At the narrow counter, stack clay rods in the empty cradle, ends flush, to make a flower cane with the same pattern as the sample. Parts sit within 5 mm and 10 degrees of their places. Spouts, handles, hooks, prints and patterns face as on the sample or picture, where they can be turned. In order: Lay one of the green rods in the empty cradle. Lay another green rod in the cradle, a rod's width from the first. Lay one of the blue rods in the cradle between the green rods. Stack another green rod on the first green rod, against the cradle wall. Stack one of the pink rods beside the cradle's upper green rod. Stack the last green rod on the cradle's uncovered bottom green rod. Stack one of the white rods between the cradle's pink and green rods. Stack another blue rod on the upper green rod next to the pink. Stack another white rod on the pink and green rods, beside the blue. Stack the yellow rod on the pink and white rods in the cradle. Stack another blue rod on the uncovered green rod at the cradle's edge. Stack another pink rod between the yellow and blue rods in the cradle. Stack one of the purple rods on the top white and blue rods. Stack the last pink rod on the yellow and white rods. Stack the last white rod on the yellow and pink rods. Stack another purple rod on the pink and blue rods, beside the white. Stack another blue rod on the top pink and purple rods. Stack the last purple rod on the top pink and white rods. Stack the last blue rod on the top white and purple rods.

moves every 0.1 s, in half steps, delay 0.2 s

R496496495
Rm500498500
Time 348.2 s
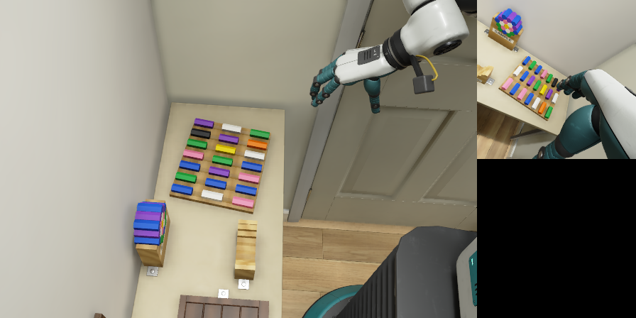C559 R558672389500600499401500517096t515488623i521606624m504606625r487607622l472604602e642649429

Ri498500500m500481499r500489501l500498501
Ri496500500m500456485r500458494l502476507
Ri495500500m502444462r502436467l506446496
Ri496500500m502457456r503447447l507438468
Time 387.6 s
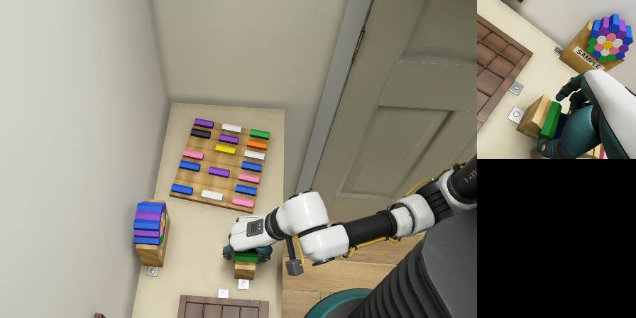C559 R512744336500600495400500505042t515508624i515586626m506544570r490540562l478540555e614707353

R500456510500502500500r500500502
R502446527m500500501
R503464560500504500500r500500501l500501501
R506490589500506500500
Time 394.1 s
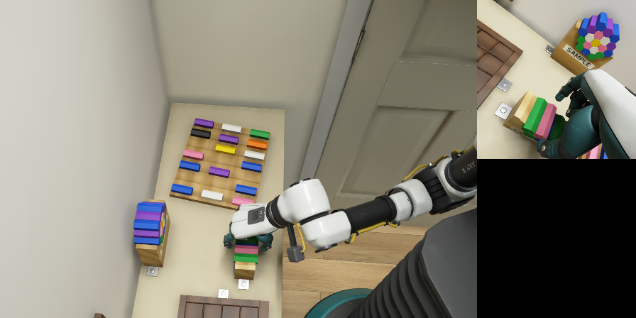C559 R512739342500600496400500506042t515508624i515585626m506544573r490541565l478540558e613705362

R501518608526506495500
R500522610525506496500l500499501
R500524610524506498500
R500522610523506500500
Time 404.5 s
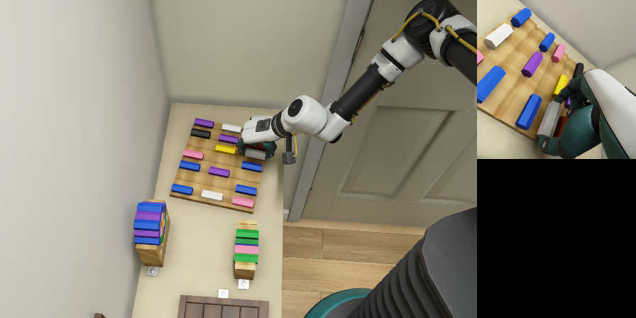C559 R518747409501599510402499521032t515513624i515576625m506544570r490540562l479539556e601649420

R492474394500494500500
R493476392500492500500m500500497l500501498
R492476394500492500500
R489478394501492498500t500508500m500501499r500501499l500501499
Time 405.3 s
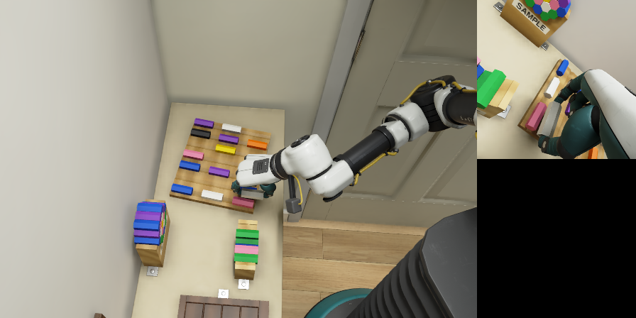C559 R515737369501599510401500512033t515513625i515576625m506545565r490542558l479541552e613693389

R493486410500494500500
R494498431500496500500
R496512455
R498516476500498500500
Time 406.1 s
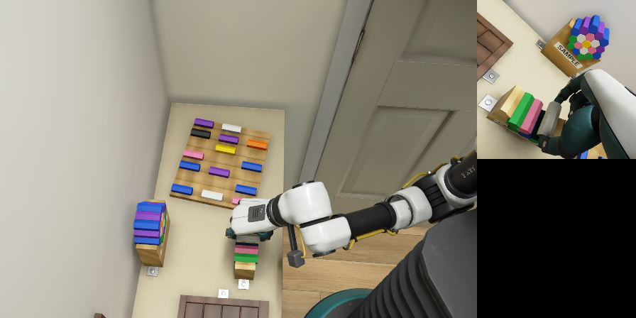C559 R513737345500599510400500506033t515513625i515576625m506545565r490542558l479541552e612706356

hold
hold
R498518499
R496534499
R497536500
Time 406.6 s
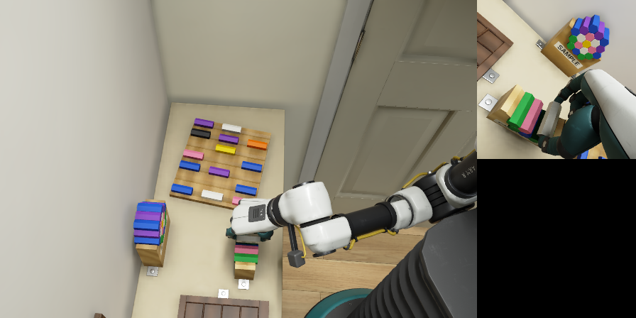C559 R513737345500599510400500506033t515513625i515576625m506545565r490542558l479541552e613706356

R498522499t500506499i500494499
R500512497t500502500i500498500
Rt501499500i500501500
R500500497t501497500i501503500
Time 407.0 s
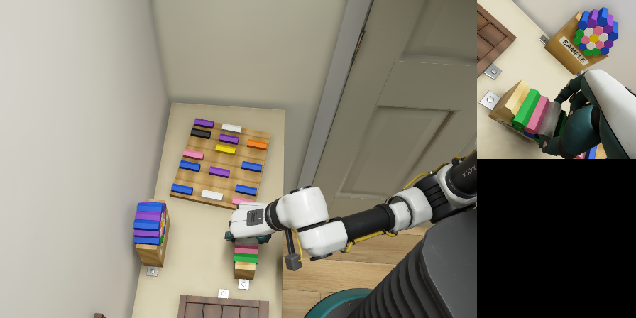C559 R512743346500599510400499506033t514513625i515576625m506545565r490542558l479541552e613706356

Rt501495500i501505500
Rt500494500i500508500m500499504r500500502l500498502
Rt500498500m500500506l500498503
Ri499504500m500500506r500499506l500499503
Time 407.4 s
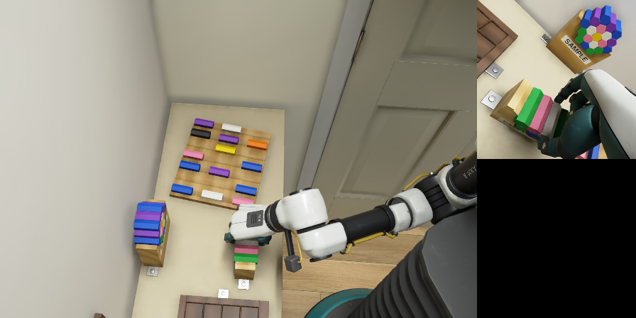C559 R512744345500599510400500506037t515510624i516579625m506545565r490542558l479541552e614706356

R500496497m500500505l500500502
R500486497t500501500m500499504r500499505l500500502
R498472499
R492454507l500500502
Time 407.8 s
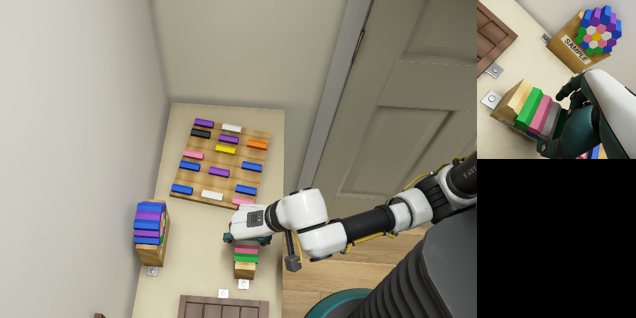C559 R512744345500599510400500506043t515507624i515586625m506544571r490541563l478540556e614706356

R482446517498502499500
R458464539496504499500l500500502
R438492559493506500500
R427512570492508501500r500500501
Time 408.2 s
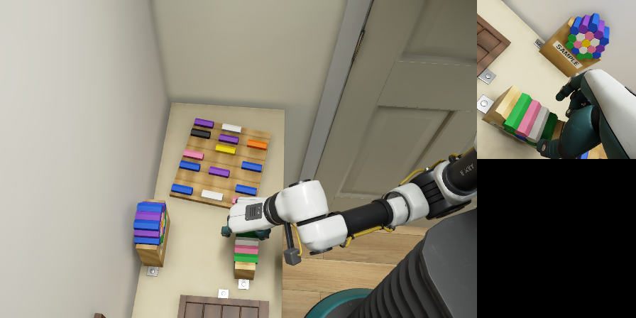C559 R510735348500600509400500506042t515508624i515586625m506543574r491540565l478540558e607705364

R425518574492510501500
R426520572493510502500
R427520570493508502500
R427520570493508502500
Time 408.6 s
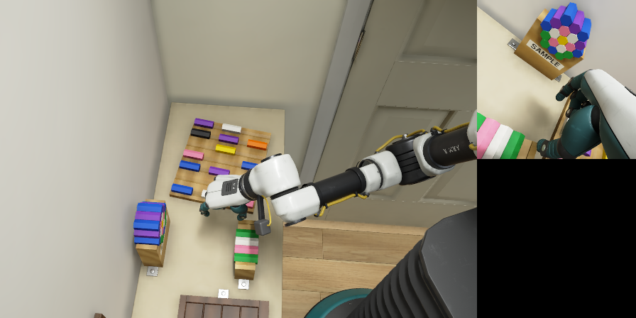C559 R495738362501600503401500512042t515508624i515586625m506543574r490540566l478540559e595698378

R427520570493508502500
R434520565493508502500
R442518557493506502500
R457516540496506502500
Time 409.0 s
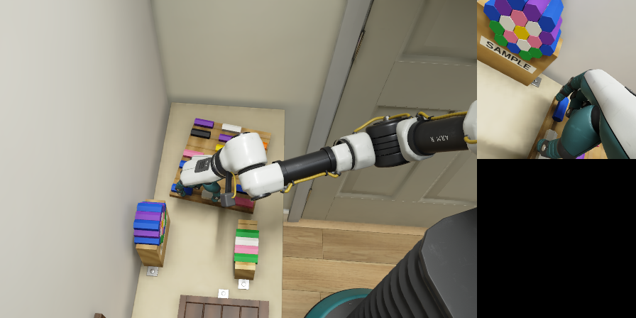C559 R482742375500600499402500517042t515508624i515586625m506543574r490540566l478540559e586694382

R474514525
R488508509
R499502502
R501498498499500502500
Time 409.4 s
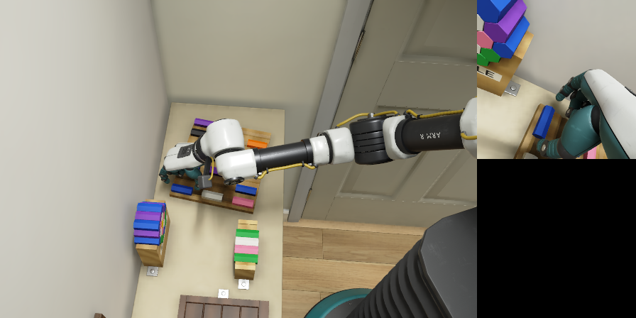C559 R472746384499600495402500521042t515508624i515586625m506543574r490540566l478540559e577691380

hold
R503496500500500500500
hold
hold
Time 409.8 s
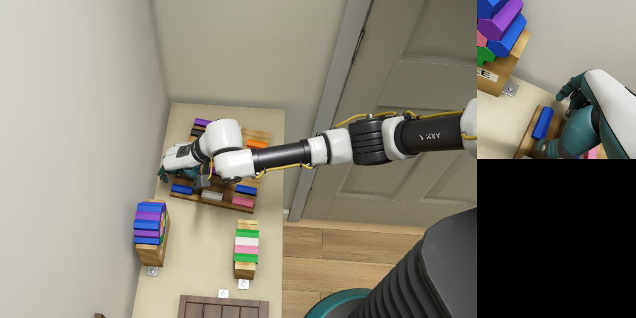C559 R472747385499600495402500521042t515508624i515586625m506543574r490540566l478540559e577691380

hold
R502514497
R502530497t500504500i500495500
R502534497
R501522498i500495500
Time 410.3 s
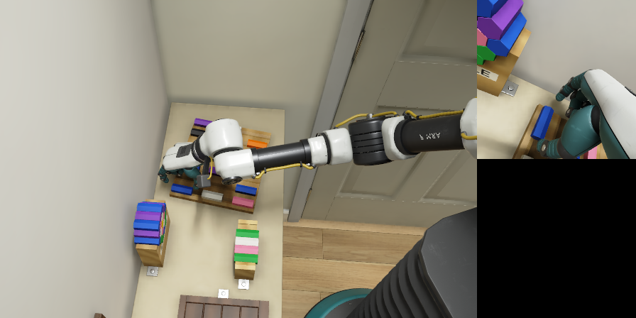C559 R472748385499600495402500521042t515508624i515586625m506543574r490540566l478540559e577691379

R501512498t500504500i500495500
Ri500495500
Rt500503500i500495500
R501494498t500501500i500498500
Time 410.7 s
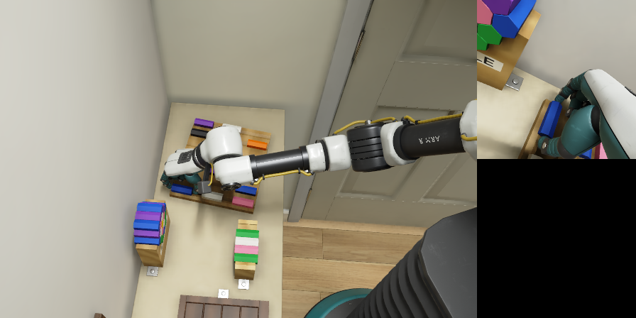C559 R472754385499600495402500521035t515512624i515580625m506543574r490540566l478540559e576692377

R501484498t500505499i501495499m500500499r500500498l501500499
R504470495t501507499i501493499m500500497r500500497l501500497
R512454481500498500500t501508499i501492499
R523444460500496500500m500500497r500500497
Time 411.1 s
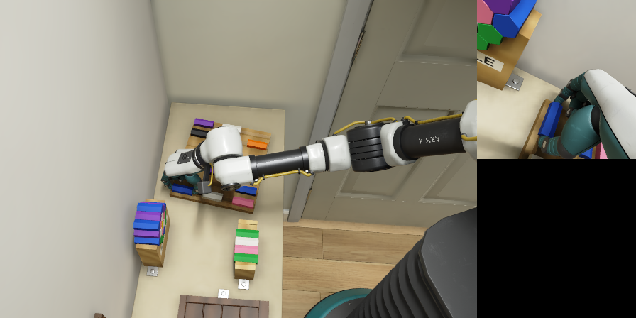C559 R472752385499600495402500521032t515513624i515578625m506543574r491540565l479540559e576692378

R538448433500494500500m500500497r500500497l500500498
R550458410500494500500m500500497l500500498
R558466399500492500500m500500497r499500497l500500498
R562468397500492500500
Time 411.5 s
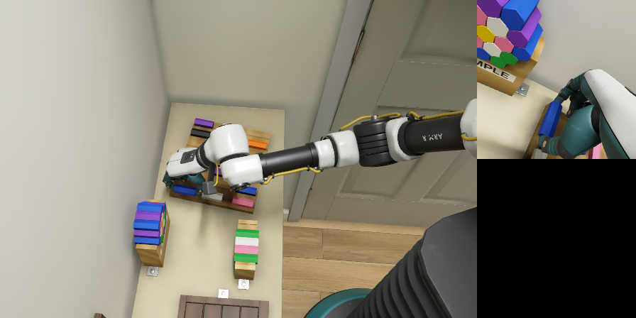C559 R477743375499600495402500518032t515514624i515577625m506543570r491540562l479540555e584694379

R569472404500492500500m500500497r500501498l500501498
R576474409498492499500
R579476414500492497500
R580476417500492497500m500501499r499501499l500501499
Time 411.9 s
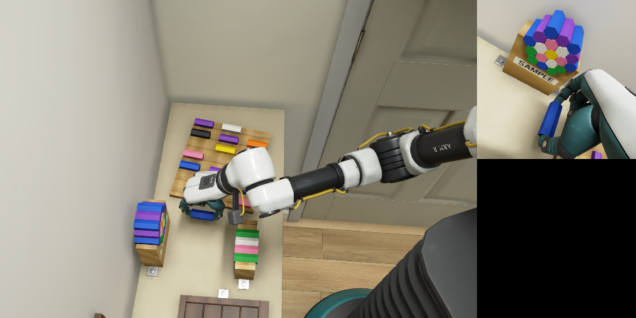C559 R488738358498600495401499514032t515514624i515577625m506543567r490540559l479540554e591699373

R576478422500492500500
R566482432500492500500
R551490448
R535498464
